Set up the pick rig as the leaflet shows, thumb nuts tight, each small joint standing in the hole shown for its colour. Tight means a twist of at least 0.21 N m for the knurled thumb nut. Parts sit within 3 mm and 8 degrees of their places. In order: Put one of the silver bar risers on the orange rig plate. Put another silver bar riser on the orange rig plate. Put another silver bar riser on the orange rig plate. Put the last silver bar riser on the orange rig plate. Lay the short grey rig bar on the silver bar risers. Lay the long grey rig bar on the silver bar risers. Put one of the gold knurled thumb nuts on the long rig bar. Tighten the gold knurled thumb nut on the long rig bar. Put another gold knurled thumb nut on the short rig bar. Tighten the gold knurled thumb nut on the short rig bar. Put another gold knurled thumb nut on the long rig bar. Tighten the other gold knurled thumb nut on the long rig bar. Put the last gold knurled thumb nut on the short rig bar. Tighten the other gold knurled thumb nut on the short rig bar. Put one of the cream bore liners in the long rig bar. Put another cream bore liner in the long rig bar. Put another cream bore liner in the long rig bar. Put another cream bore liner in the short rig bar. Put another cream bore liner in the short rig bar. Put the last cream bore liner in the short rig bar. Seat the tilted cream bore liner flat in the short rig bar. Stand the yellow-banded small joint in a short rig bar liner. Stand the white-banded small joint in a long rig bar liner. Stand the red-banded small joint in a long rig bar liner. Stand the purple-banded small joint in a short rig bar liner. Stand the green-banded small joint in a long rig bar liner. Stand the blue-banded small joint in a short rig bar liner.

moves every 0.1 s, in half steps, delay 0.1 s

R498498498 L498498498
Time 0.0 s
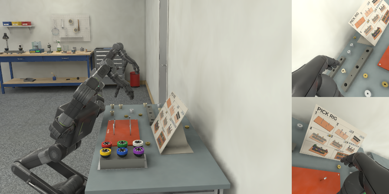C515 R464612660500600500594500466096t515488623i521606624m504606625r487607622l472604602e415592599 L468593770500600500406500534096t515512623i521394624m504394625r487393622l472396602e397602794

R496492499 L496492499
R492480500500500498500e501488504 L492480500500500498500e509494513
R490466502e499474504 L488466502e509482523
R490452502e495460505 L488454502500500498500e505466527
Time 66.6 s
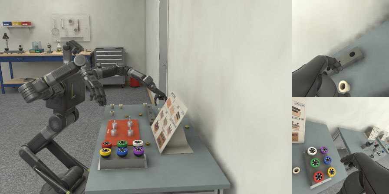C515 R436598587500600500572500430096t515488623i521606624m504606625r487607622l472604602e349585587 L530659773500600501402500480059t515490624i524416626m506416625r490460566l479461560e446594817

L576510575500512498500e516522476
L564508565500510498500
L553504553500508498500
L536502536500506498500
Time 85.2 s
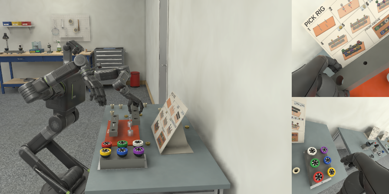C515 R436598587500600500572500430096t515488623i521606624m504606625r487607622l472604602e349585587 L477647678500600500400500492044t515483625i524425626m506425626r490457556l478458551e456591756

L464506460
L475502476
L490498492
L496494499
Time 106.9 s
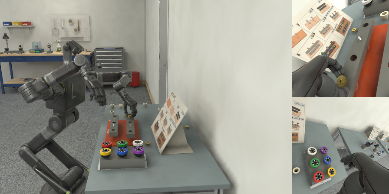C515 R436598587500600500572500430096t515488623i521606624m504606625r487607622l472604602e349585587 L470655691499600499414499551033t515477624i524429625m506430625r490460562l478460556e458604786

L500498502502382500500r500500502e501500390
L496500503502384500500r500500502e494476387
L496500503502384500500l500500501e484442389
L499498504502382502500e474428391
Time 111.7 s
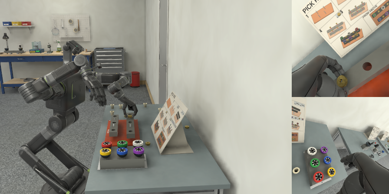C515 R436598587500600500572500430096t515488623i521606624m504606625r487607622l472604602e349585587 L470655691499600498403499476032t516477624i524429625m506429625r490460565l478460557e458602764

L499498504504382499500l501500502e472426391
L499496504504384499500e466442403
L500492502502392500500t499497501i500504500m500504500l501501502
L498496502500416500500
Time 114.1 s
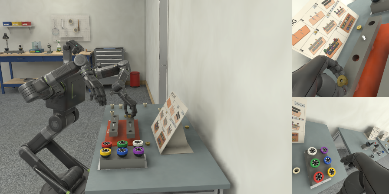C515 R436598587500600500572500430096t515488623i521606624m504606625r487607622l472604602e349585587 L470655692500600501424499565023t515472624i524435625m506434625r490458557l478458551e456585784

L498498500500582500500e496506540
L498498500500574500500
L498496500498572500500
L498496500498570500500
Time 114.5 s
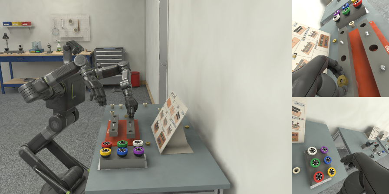C515 R436598587500600500572500430096t515488623i521606624m504606625r487607622l472604602e349585587 L471655692500600501470499595023t515472624i523435625m506434625r490458556l478458551e456588791

L498496500498570500500e511574502
L498496498500576500500e512598489
L498496500500586500500e510606467
L498496500500596500500
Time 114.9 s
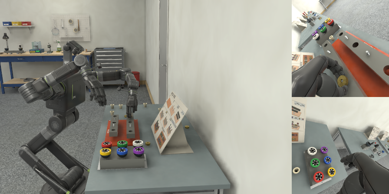C515 R436598587500600500572500430096t515488623i521606624m504606625r487607622l472604602e349586587 L471655692500600501523499597023t516473624i524435625m506435625r490458556l478458551e458605789

L496498501498588500500
L496496499500570500500t500485496i500505499m499505498r500499499
L496498501500532500500t500494499i500502500m500502499
L496498501500496502500t499500500i500499500m500499500r500501500
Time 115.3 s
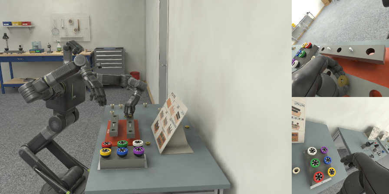C515 R436598587500600500572500430096t515488623i521606624m504606625r487607622l472604602e349585587 L471655692500600500565500576023t517474625i524435625m506435625r490457556l478458551e458610779

L496498501502474502500t499501500m501498500r500501500
L496500503502466500500t500501500i500498500m500497500
L496500503500464500500t500501499i500497500m500497500
L497500505500462500500t501501499i500497500m500497500e498488531
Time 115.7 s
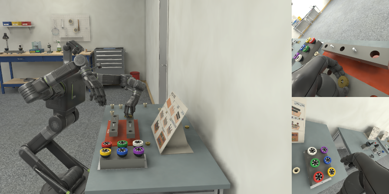C515 R436598587500600500572500430096t515488623i521606624m504606625r487607622l472604602e349585587 L470655691500600500547500588029t516476625i524433625m506432625r490458556l478458551e458610784

L498498502500462500500
L498496502500464500500e498478523
L498498502500454500500
L498498502500436500500e494460532
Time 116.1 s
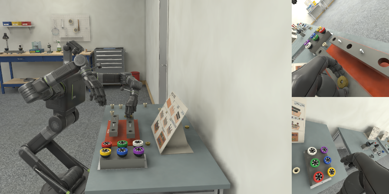C515 R436598587500600500572500430096t515488623i521606624m504606625r487607622l472604602e349586587 L470655691499600500525500597032t516478624i524431625m507431625r490458556l478458551e458607788

L499498504500424500500m500499500r500500502l500501501
L498496502500422500500t499500500i500499500l500501503
L498498502500422500500r500501506l500501503e499492504
L498498500500422500500r500501504l501501506
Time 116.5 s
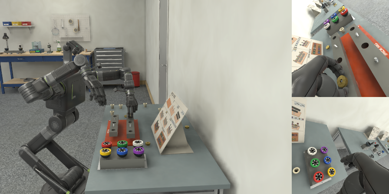C515 R435598587500600500572500430096t515488623i521606624m504606625r487607622l472604602e349585587 L470655692499600501466499594033t516477624i524430625m507430625r490459559l478460554e457599793

L498500502500414500500
L500496500500406498500r500500502l500501504
L500496500500398498500i500499500r500500502
L500496500500390500500e509494413
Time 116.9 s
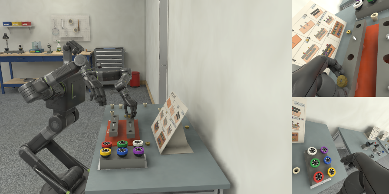C515 R436598587500600500572500430096t515488623i521606624m504606625r487607622l472604602e349585587 L470655692499600500421500562033t515478624i524430625m507430625r490459563l479461558e457599788

L498498502500384500500r500500502
L500498502502384500500r500500502l501500501
L498498502502382500500e490492390
L496500503502382502500r500500501e480456390
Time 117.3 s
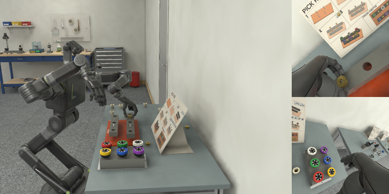C515 R436598587500600500572500430096t515488623i521606624m504606625r487607622l472604602e349585587 L471655691499600499403499475033t515478624i524429625m507430625r490459565l479461560e458599764

L496498503502384502500e471436394
L497498505502384502500e466446403
L498494502502394500500t500496500i500504500m500504500
L498494502502416500500e487532454
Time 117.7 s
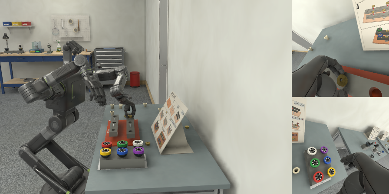C515 R435598587500600500572500430096t515488623i521606624m504606625r487607622l472604602e350586587 L470655691501600499451500413032t515477624i524430625m507430625r490459565l479461560e453590746

L499498504500452502500m500504500
L499500504500490500500t500497500i500499500m500499500
L498500502500532500500
L498498500500576500500t500499500i500501500m500502500e509472533
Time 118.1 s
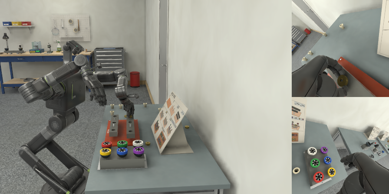C515 R436598587500600500572500430096t515488623i521606624m504606625r487607622l472604602e350585587 L471655692500600500467500406027t515473624i524432625m507432625r490459565l479461560e452594743

L498498502500606500500t500494499i499505500m500506499r500500499l500500498
L499496504500616500500t501488497i499508499m499509498r500500497l500500497
L498496502498614500500t501486496i499508498m499509497l501500497e514470581
L498496502498614500500t500484496i499508498m500509497r500500497l501500497
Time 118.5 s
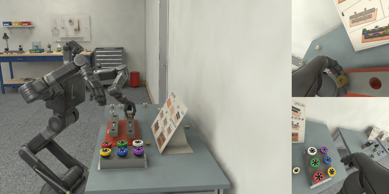C515 R436598587500600500572500430096t515488623i521606624m504606625r487607622l472604602e350585587 L471655692500600500412500452023t516472624i524434625m506434625r491459564l479461558e455589754

L498498502500616500500r499500497e509486596
L498498502500616500500l500500498
L498496500498614500500t500484495r500500497l500500498e500500602
L498496500498612500500
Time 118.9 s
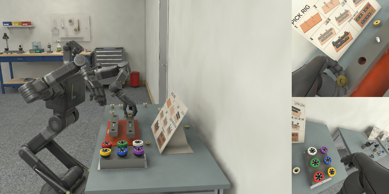C515 R436598587500600500572500430096t515488623i521606624m504606625r487607622l472604602e350586587 L470656692499600501405499532022t516472624i524435625m506434625r490460560l479461555e457586773

L498496500498604500500t500484495r500499497l500499498
L498498500498590500500
L498498500498578500500e496506531
L498496500498574500500r500499498l500499498
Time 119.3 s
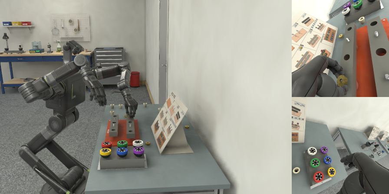C515 R436598587500600500572500430096t515488623i521606624m504606625r487607622l472604602e349585587 L470656692499600501453499588022t516472624i524435625m506434625r490459557l479460553e456588790

L500496500498572498500
L500496500498570498500e509562502
L498496500500572500500t500484495r499498499l500499500e511586492
L498496498500582500500e509604476
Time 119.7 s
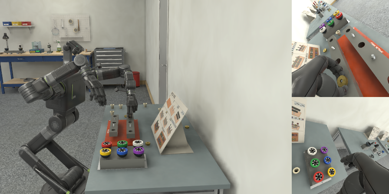C515 R436598587500600500572500430096t515488623i521606624m504606625r487607622l472604602e349586587 L471655692500600501496499600022t516473624i524435625m506435625r490458556l478459551e456594791

L498496500500594500500t499482495m500506498e508598447
L498496500500592500500
L498496500500578500500
L496496499500552500500
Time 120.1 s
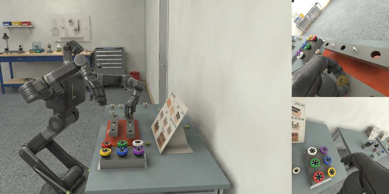C515 R436598587500600500572500430096t515488623i521606624m504606625r487607622l472604602e349585587 L471655692500600500559500581022t516473624i524435625m506435625r489457556l478458551e458612780

L496496499500526500500
Lt498483495
hold
hold
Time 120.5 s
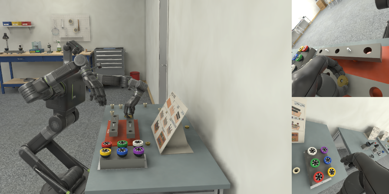C515 R436598587500600500572500430096t515488623i521606624m504606625r487607622l472604602e349585587 L471655692500600500567500574022t516473624i524435625m506435625r489457556l478458551e458612777

L498498502500500500500
hold
hold
hold
L498496498502490500500t499489497i500503499m500504498
